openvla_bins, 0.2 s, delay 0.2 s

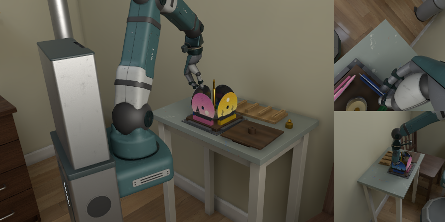R 136 -101 1312, 48 88 -4, -47 30 83, 2, tips 15 39 125, 24 55 125, 6 56 125. Base. Camera 565, -6 -92 -39

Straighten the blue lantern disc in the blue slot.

128 128 128 131 129 125 0 128 128 128 128 128 128 128 128 128 128 128 128
